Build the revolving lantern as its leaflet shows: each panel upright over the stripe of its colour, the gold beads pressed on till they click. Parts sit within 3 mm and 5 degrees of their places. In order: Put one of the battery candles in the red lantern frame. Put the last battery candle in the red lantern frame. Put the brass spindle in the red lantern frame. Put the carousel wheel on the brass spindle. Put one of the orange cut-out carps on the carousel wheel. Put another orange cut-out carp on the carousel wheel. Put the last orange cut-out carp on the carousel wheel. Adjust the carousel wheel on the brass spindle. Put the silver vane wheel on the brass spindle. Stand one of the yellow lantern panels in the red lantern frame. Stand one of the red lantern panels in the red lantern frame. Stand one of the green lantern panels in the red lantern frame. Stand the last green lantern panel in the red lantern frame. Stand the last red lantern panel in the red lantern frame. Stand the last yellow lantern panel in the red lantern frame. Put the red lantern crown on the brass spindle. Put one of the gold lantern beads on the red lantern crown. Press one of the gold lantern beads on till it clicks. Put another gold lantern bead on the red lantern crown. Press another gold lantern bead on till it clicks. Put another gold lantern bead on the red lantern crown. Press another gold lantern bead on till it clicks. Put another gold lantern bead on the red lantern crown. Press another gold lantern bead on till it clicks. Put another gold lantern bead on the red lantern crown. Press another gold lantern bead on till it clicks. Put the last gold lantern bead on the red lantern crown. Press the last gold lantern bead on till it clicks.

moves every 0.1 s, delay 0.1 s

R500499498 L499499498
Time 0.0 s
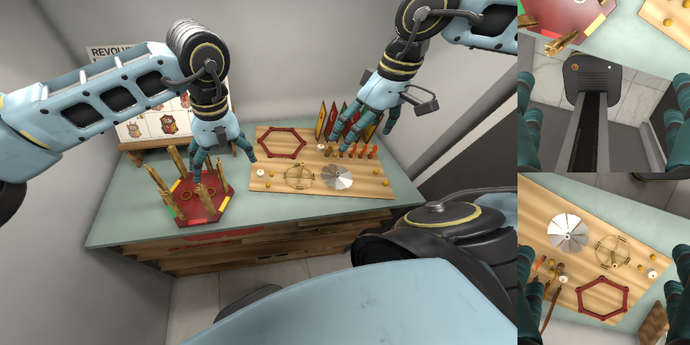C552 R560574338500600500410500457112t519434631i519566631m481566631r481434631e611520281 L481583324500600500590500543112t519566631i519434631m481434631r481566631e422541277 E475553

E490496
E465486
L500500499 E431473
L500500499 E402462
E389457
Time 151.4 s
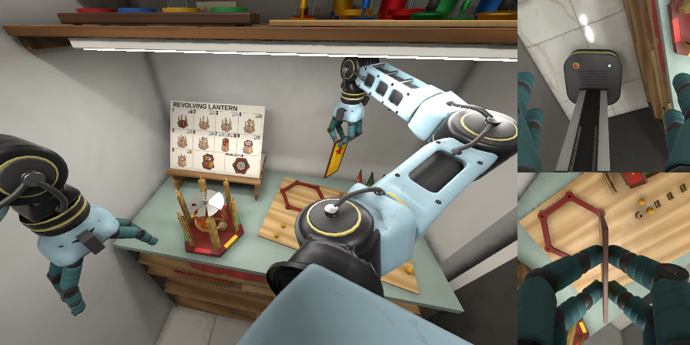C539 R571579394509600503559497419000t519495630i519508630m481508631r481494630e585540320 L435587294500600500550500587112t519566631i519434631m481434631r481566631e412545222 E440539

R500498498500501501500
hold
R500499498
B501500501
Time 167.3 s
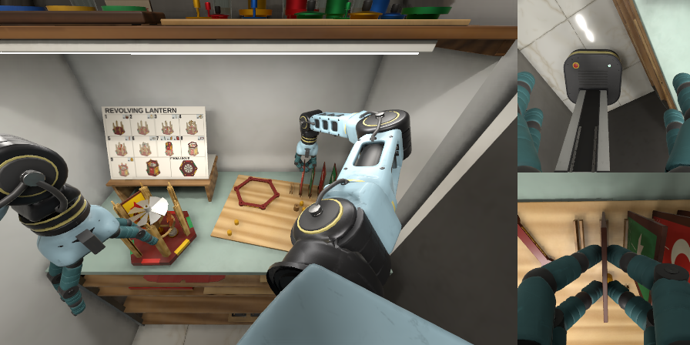C539 R551626418505600507598497479000t519493630i519508630m481508631r481494630e567549342 L435587294500600500550500587112t519566631i519434631m481434631r481566631e412545222 E440539

R499490498t500522486i500466474
R498481496500498500500m500465474
R492470490500491500500
R485461482500482500500
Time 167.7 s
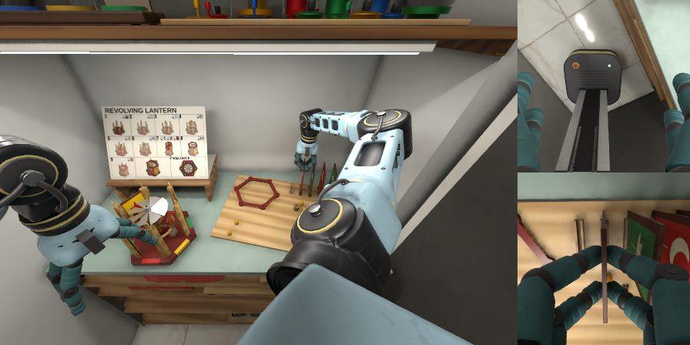C539 R550623417505600507598497480000t519494629i519507630m481508630r481494630e568547341 L435587294500600500550500587112t519566631i519434631m481434631r481566631e412545222 E440539

R477452474500473500500e517484482
R472447468500466500500
R468444465500462500500
R467443463499460500500
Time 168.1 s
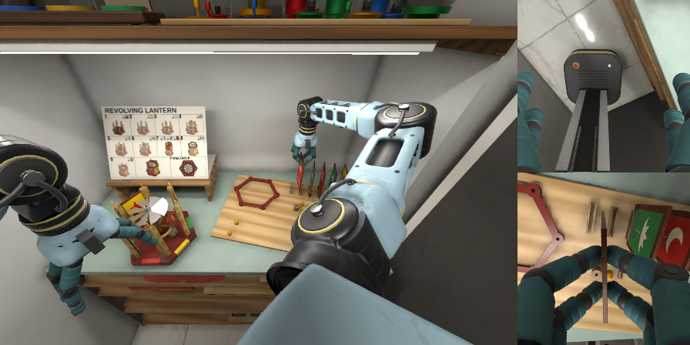C539 R543608410503600509600497508000t519494629i519507630m481508630r481494630e573541335 L435587294500600500550500587112t519566631i519434631m481434631r481566631e412545222 E440539

R466442463499459500500
R467443463499459500500
R469447466499462500500
R473454469499467500500
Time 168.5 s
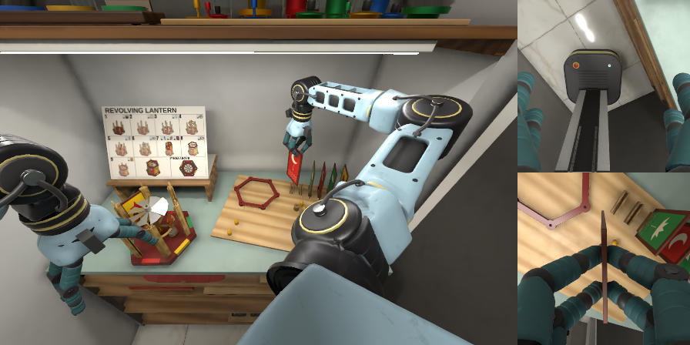C539 R533591399499600510587496549000t519494629i519507630m481508630r481494630e577538330 L435587294500600499550500587112t519566631i519434631m481434631r481566631e412545222 E440539

R479463475499474500500
R484473482499480501500
R490483488
hold
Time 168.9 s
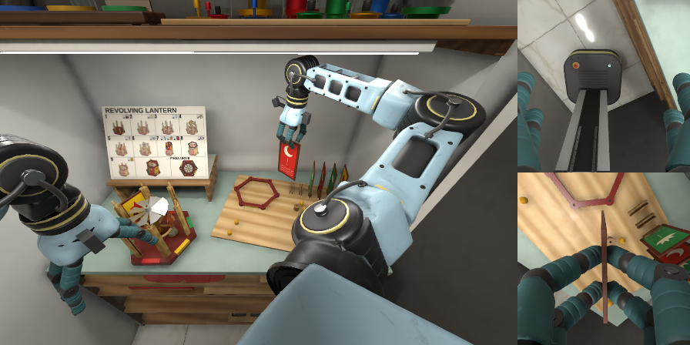C539 R526580392497600509570496571000t519494629i519507630m481508630r481494630e577537330 L435587294500600500550500587112t519566631i519434631m481434631r481566631e412545222 E440539

hold
R500498498500499500500
hold
hold
B500500501
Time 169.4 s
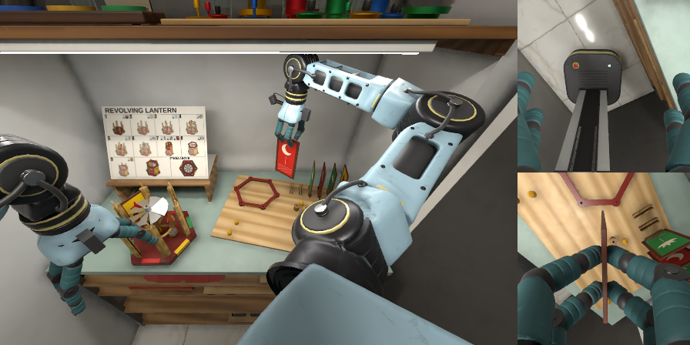C539 R525578391496600508568497574000t519494629i519507630m481508630r481494630e577537330 L435587294500600500550500587112t519566631i519434631m481434631r481566631e412545222 E440539

B503499508
B509498520
B517497536
B523497550
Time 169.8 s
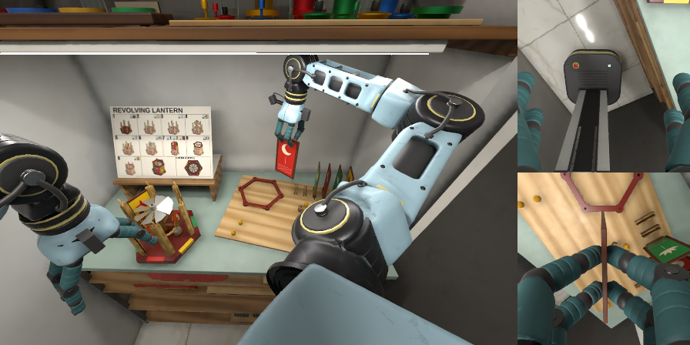C539 R524578392495600508568497574000t519494629i519507630m481508630r481494630e575537331 L435587294500600500550500587112t519566631i519434631m481434631r481566631e411545223 E440539

R496500500 B528496561
B532496569
B534496574
B535496576
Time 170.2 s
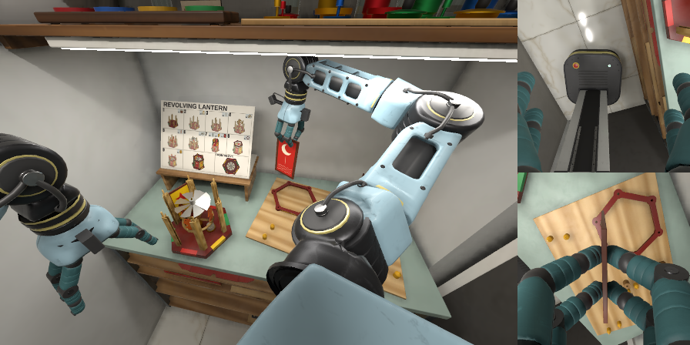C539 R525579391496600508567497574000t519494629i519507630m481508630r481494630e576537329 L435587294500600500550500587112t519566631i519434631m481434631r481566631e412545221 E440539

R501498497500500500500 B534495575
B532495570
B528496561
B523497550
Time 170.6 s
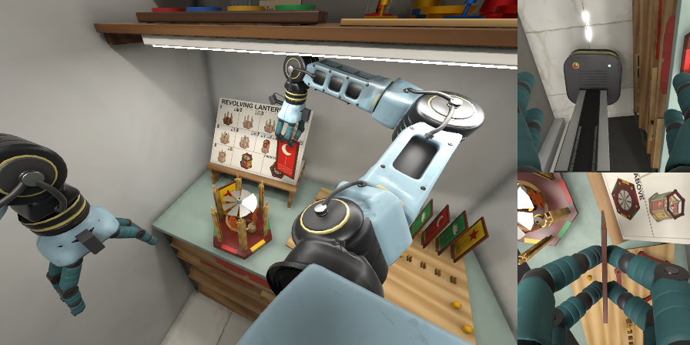C539 R525579391496600508567497574000t519494629i519507630m481508630r481494630e577537329 L436587294500600500550500587112t519566631i519434631m481434631r481566631e413544221 E440539

B516498537
B510498523
hold
Rt500521488i500466474
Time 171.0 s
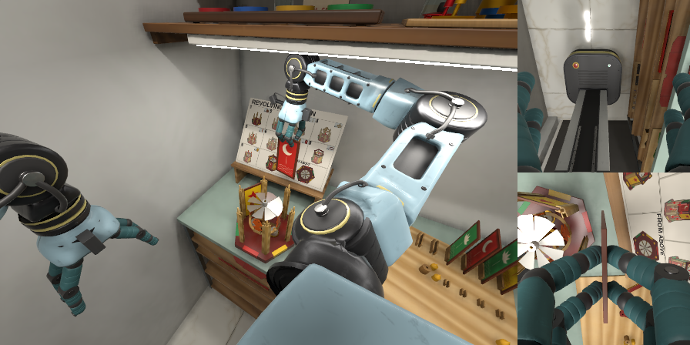C539 R526578391496600508568497574000t519494629i519507630m481508630r481494630e578537329 L436587294500600500550500587112t519566631i519434631m481434631r481566631e413544222 E440539

hold
hold
hold
R494499495500497500500
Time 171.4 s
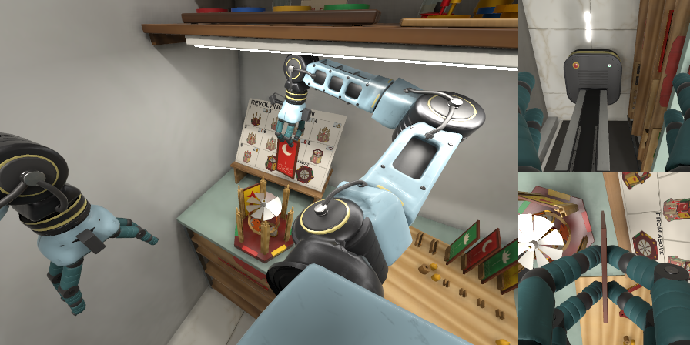C539 R525578391496600508568497574000t519494630i519507630m481508630r481494630e576537330 L435587294500600500550500587112t519566631i519434631m481434631r481566631e412545222 E440539

R490500492499494500500
R488500488499491500500
R487500487499489500500
R487500486499488501500
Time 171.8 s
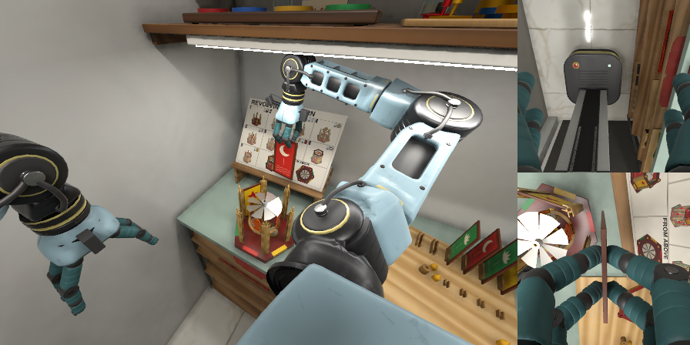C539 R522579389496600507562497579000t519494630i519507630m481508630r481494630e576537330 L435587294500600500550500587112t519566631i519434631m481434631r481566631e412545222 E440539

R487500486499487501500
R489500484499489501500
R491500484499491500500
R493499485
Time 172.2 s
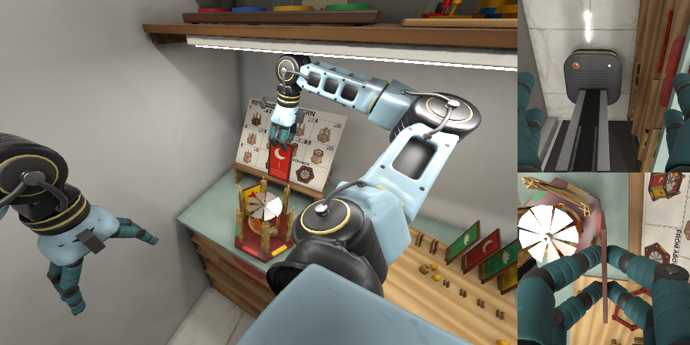C539 R518579385494600505551499586000t519494630i519507630m481508630r481494630e577538330 L435587294500600500550500587112t519566631i519434631m481434631r481566631e412545222 E440539

R493499486500497500500
R494499487
R495499489
R497499492
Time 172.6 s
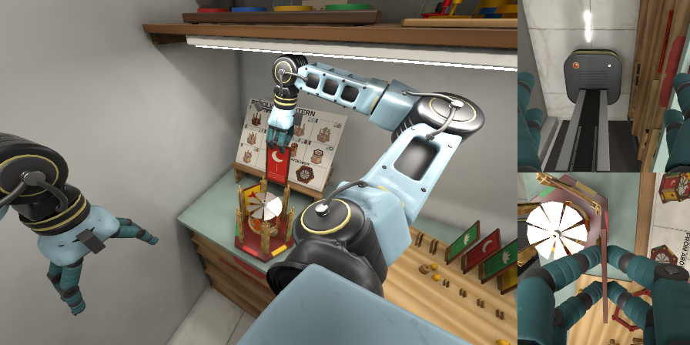C539 R516579381494600505549498587000t519494630i519507630m481508630r481494630e577537330 L435587294500600500550500587112t519566631i519434631m481434631r481566631e412545222 E440539

R498499495
hold
hold
hold
R502502498
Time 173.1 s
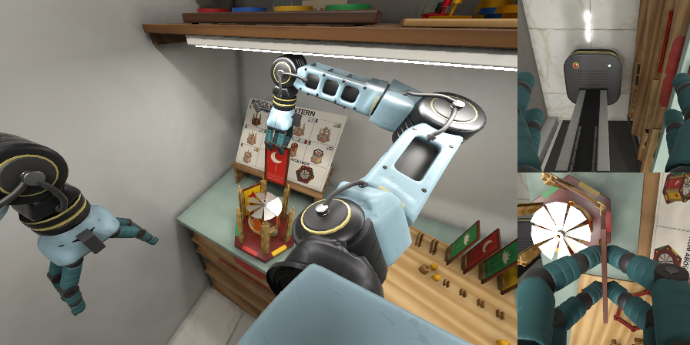C539 R516579380494600505549499587000t519494630i519507630m481508630r481494630e577537330 L436587294500600500550500587112t519566631i519434631m481434631r481566631e412545222 E440539

R503505497
R503508498
R502508498500499500500
R501509498
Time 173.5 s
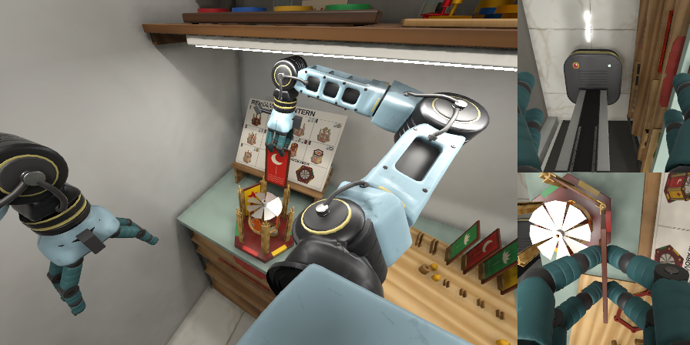C539 R516581380494600505549499587000t519494630i519507630m481508630r481494630e578537329 L435587294500600500550500587112t519566631i519434631m481434631r481566631e412545222 E440539

R500512498
R500520498500500500500
R500528498
R501535499
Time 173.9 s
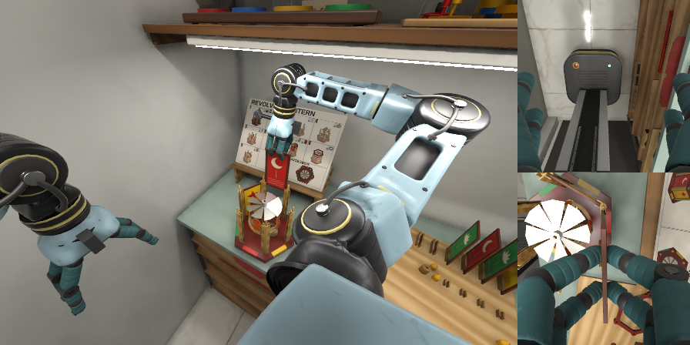C539 R516587380494600504549499587000t519494630i519507630m481508630r481494630e578537328 L435587294500600500550500587112t519566631i519434631m481434631r481566631e412545222 E440539

R501540499
R501542499
R501543498
R501543498
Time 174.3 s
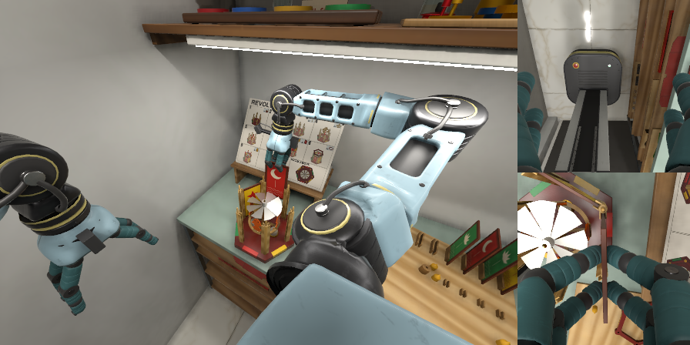C539 R516600380495600504549499587000t519494630i519507630m481508630r481494630e578538329 L435587294500600500550500587112t519566631i519434631m481434631r481566631e412545222 E440539

R500542498
R500542498
R501541498e496508508
R501535498
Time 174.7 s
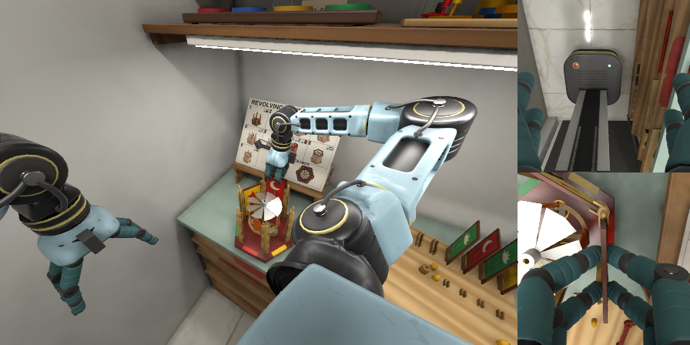C539 R516613380495600504549499587000t519494630i519507630m481508630r481494630e577539331 L435587294500600500550500587112t519566631i519434631m481434631r481566631e412545222 E440539

R501527498
R501519498
R501514498i500465473m500465473
hold
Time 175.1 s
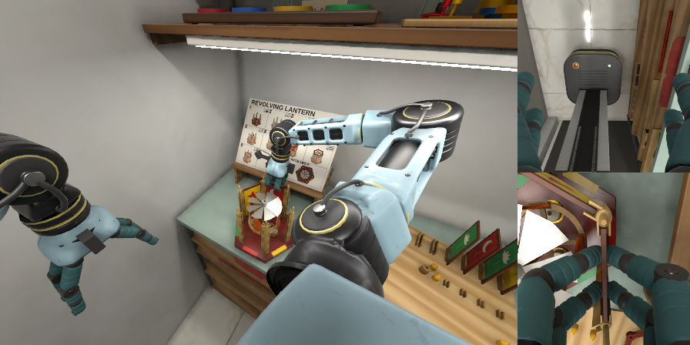C539 R516621380494600504549499587000t519494630i519507630m481508630r481494630e576541332 L436587294500600500550500587112t519566631i519434631m481434631r481566631e412545222 E440539

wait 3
R500501499t500516492i500472482m500472482r500527482
Rt500506498i500490495m500490495r500510495
Rt500499500i500501500m500501500r500499500
Rt500497500i500503500m500503500r500497500
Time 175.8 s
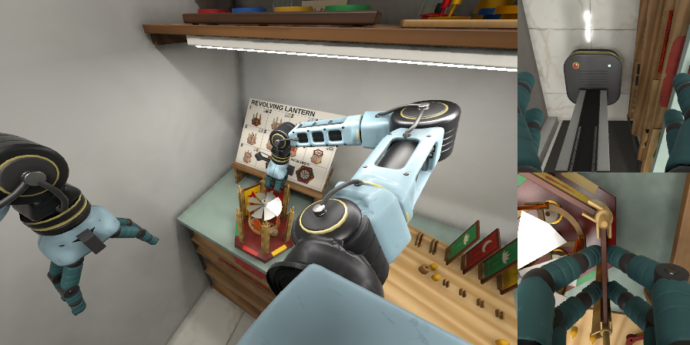C539 R516622380494600505549499587000t519493630i519508630m481509630r481493630e576541333 L435587294500600500550500587112t519566631i519434631m481434631r481566631e412545222 E440539

Rt500496500i500503500m500503500r500496500
hold
Rt500499500
Rt500499500i500502500m500501500r500497500
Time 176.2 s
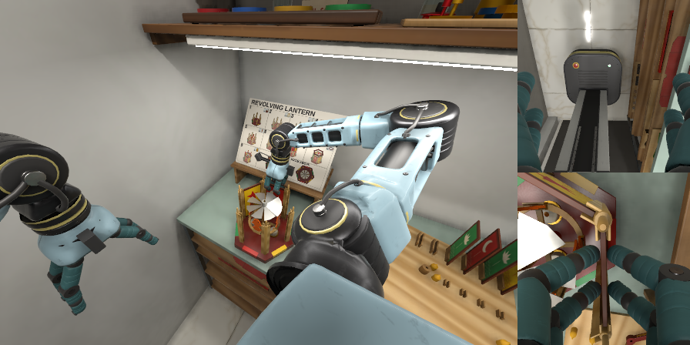C539 R516623380494600504549499587006t519489630i519511630m481512630r481489630e576541332 L436587294500600500550500587112t519566631i519434631m481434631r481566631e412545222 E440539

R501497498t500498500m500502500
R500490498t500497501i500502501
R500481498m500502501r500498501
R500470498
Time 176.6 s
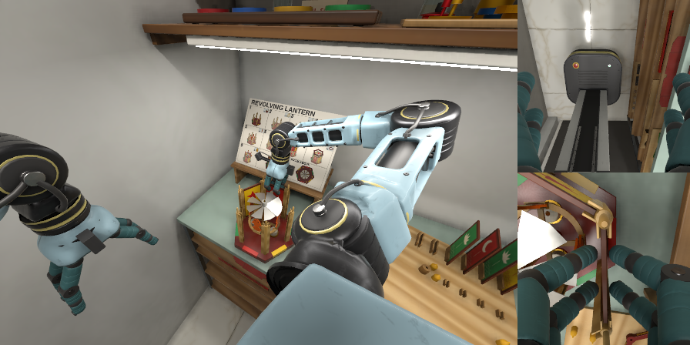C539 R516620380494600504549499587010t519487631i519513631m481513631r481487631e576540332 L435587294500600500550500587112t519566631i519434631m481434631r481566631e412545222 E440539

R500462499i500501500
R501462499
R501468499
R501480499
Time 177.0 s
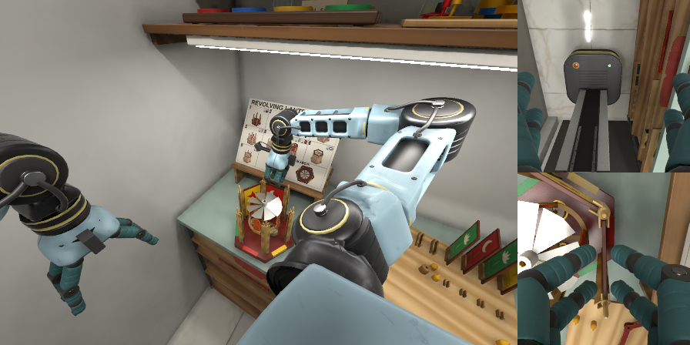C539 R516609380494600505549499587011t519486631i519514631m481514631r481486631e577539330 L435587294500600500550500587112t519566631i519434631m481434631r481566631e412545222 E440539

R500489499
hold
hold
R500499498
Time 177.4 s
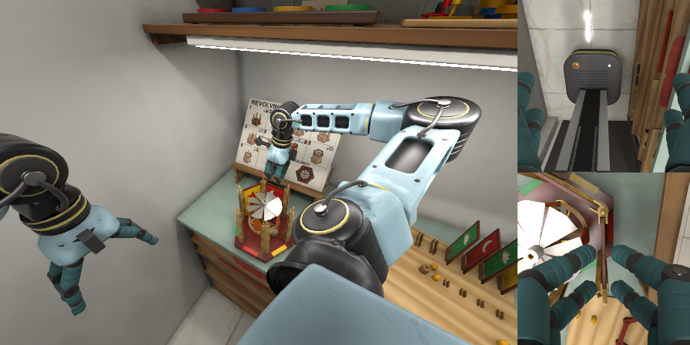C539 R516607380494600504549499587012t519486631i519514631m481514631r481486631e578538329 L436587294500600500550500587112t519566631i519434631m481434631r481566631e412545222 E440539

hold
Re501505501
Re503515502
Re505525503
Re506533503
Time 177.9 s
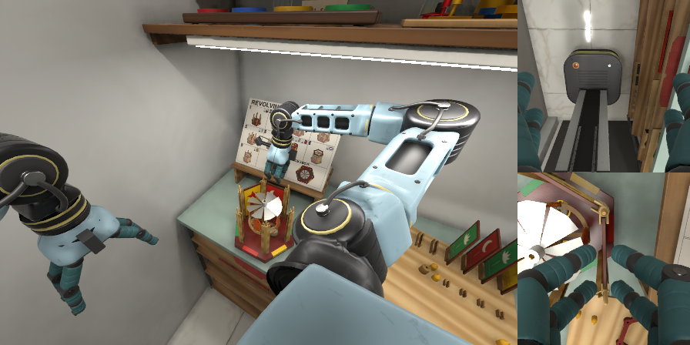C539 R516607380494600504549499587012t519486631i519514631m481514631r481486631e579541330 L436587294500600500550500587112t519566631i519434631m481434631r481566631e412545222 E440539

Re504535504
Re502534504
Re501535504
Re499534503 Le501499501
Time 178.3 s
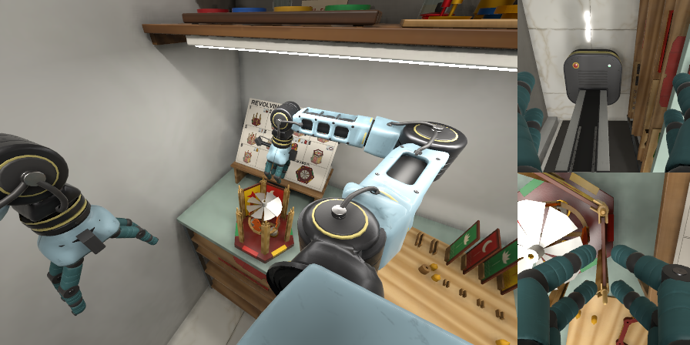C539 R516607380494600504549499587012t519486631i519514631m481514631r481486631e580552330 L435587294500600500550500587112t519566631i519434631m481434631r481566631e412545222 E440539

Re497535503
Re497534502
Re494534503
Re493532503
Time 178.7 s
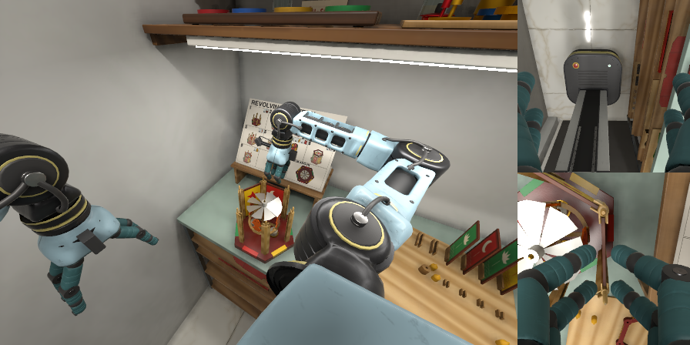C539 R516607380494600504549499587012t519486631i519514631m481514631r481486631e579563331 L435587294500600500550500587112t519566631i519434631m481434631r481566631e412544222 E440539

Re492532502
hold
hold
hold
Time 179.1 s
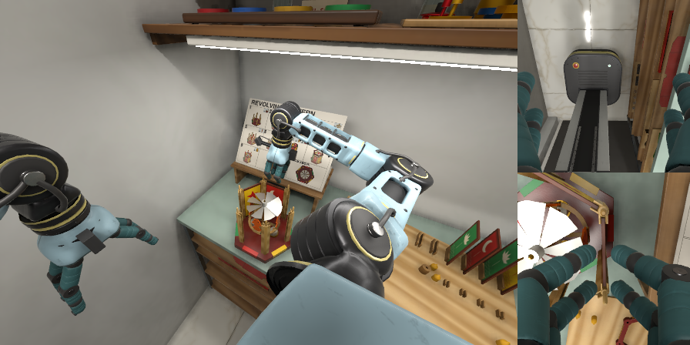C539 R516607380494600505549499587012t519486631i519514631m481514631r481486631e577571331 L435587294500600500550500587112t519566631i519434631m481434631r481566631e412544222 E440539

hold
hold
R510497500500505500500
R522495502500511500500e509496491
R539495504500520500500e517491482
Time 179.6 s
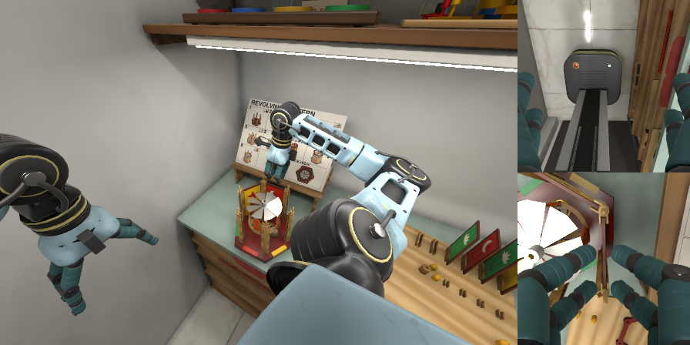C539 R517607380494600505550499586012t519486631i519514631m481514631r481486631e578571330 L436587294500600500550500587112t519566631i519434631m481434631r481566631e412544222 E440539

R553496506501528499500t500496500i500504500m500503500r500497500e522486475
R566499509501535499500e523489470
R574503510501539499500i500503500e520495469 L501499498
R574505511501539499500e516500472
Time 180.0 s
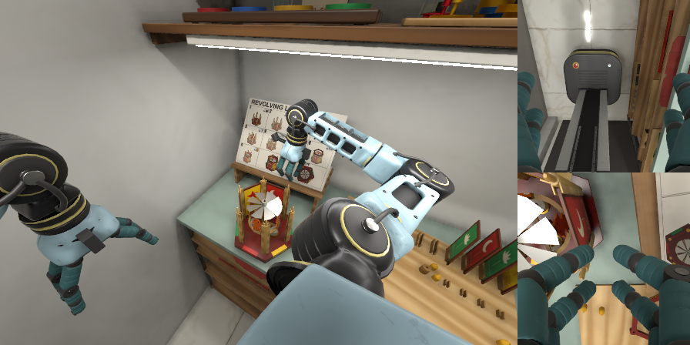C539 R533606383496600506573499568018t519483631i519517631m481516631r481484631e585568322 L436587294500600500550500587112t519566631i519434631m481434631r481566631e412544222 E440539

R568506509501536499500e512503476
R555506507501529499500
R541504505500522499500
R525503502500513499500
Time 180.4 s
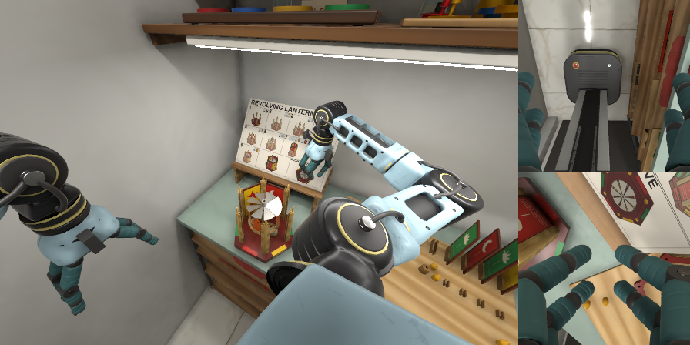C539 R553608386499600508593498537019t519482631i519517631m481517631r481483631e588569315 L435587294500600500550500587112t519566631i519434631m481434631r481566631e412544222 E440539

R513501500
hold
R502499499
hold
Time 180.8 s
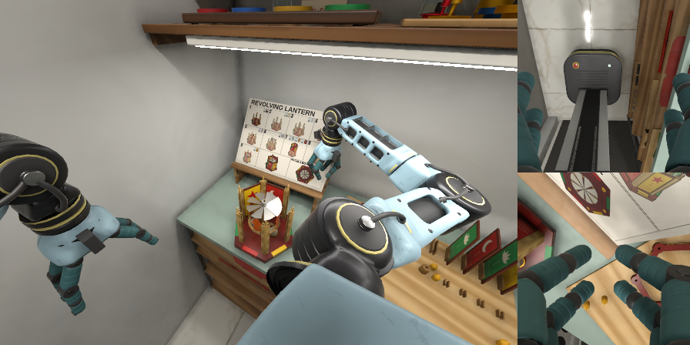C539 R558609387500600508596498529019t519482631i519517631m481517631r481483631e589569314 L435587294500600500550500587112t519566631i519434631m481434631r481566631e412544222 E440539

hold
B499500499
B494501491
B484503475
B473506457
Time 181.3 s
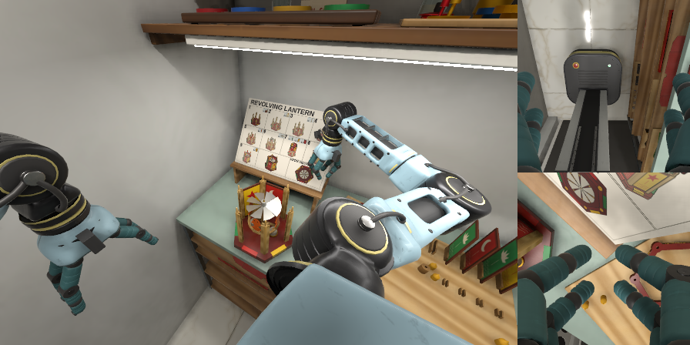C539 R559609387501600507596497529019t519482631i519517631m481517631r481483631e592569312 L436587294500600499550500587112t519566631i519434631m481434631r481566631e414544222 E440539

B463509443
B457511434
B455511431
B458511434
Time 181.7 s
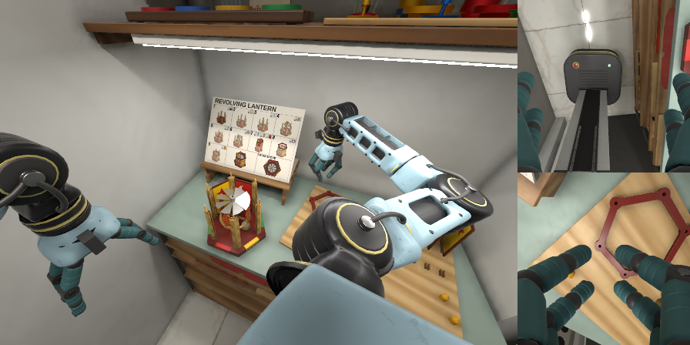C539 R559609387500600508596498529019t519482631i519517631m481517631r481483631e593569310 L436587294500600500550500587112t519566631i519434631m481434631r481566631e413544222 E440539

B464509442
B472507455
B483504473
hold
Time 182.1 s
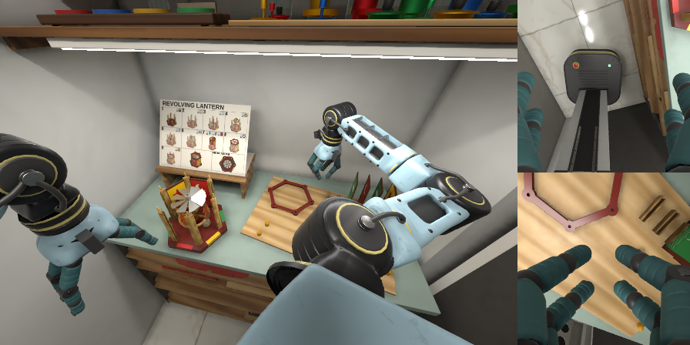C539 R558608387500600508596498529019t519482631i519517631m481517631r481483631e588569314 L435587294500600500550500587112t519566631i519434631m481434631r481566631e411544223 E440539

hold
hold
hold
hold
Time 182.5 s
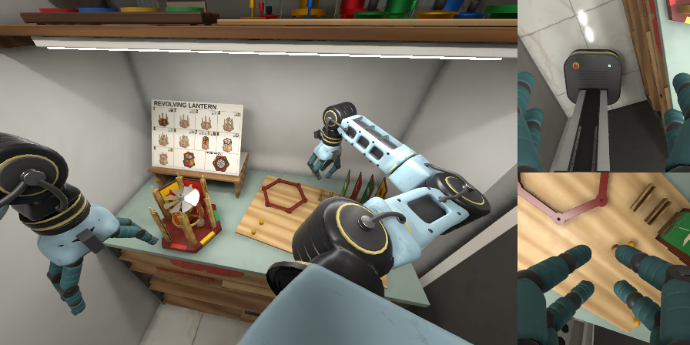C539 R558609387500600507596498529019t519482631i519517631m481517631r481483631e589569314 L436587294500600499550500587112t519566631i519434631m481434631r481566631e413544222 E440539

hold
hold
hold
hold
